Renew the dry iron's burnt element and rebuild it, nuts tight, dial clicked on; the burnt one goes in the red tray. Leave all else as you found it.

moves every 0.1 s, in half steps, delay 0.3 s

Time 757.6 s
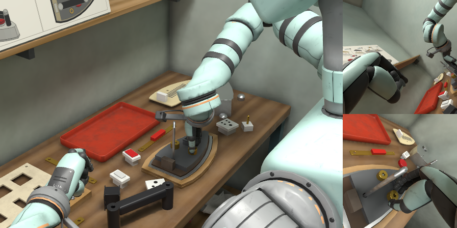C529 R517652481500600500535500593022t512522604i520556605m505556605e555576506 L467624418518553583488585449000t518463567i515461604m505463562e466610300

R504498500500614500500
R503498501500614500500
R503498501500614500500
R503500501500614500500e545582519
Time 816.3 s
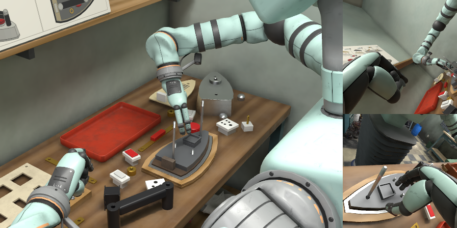C529 R514647496522597498485501401040t513513604i520566605m506566605e576589516 L467624418518553583488585449000t518463567i515461604m505463562e466610300

R507510493498524501500
R502502496498508501500
hold
hold
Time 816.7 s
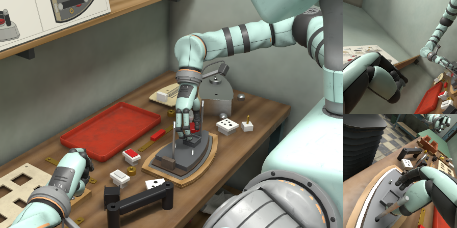C529 R517650493521597488449501414040t513513604i520566605m506566605e588590517 L467624419518553583488585449000t518463567i515461604m505463562e466610300

R504512502
R502526503500498500500
R501526502
R503520501
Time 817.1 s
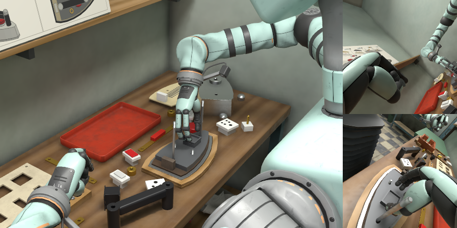C529 R517651493521597488449500414040t513513604i520566605m506566605e588591517 L467624418518553583488585449000t518463567i515461604m505463562e466610300

R502512499
hold
hold
hold
